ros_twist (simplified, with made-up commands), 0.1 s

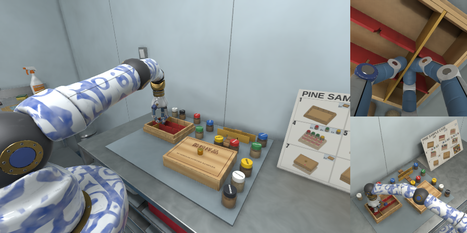R 642 273 900, 0 -3 -100, 1 100 -3, 2, tips 0 -11 147, 7 5 146, -6 5 146. Base. Camera 69 -336 1282, 69 61 -39, 65 -76 -5

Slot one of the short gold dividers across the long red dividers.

twist: {linear: {x: 0.000, y: 0.000, z: 0.000}, angular: {x: 0.00, y: 0.00, z: 0.00}}
gripper: {position: 0.004}
thumb: {thumb_x: 0.000, thumb_y: -0.017, thumb_z: -0.004}
index: {index_x: 0.017, index_y: 0.012, index_z: -0.004}
middle: {middle_x: -0.013, middle_y: 0.011, middle_z: -0.005}
cmd_vel: {linear: {x: 0.000, y: 0.000}, angular: {z: 0.00}}
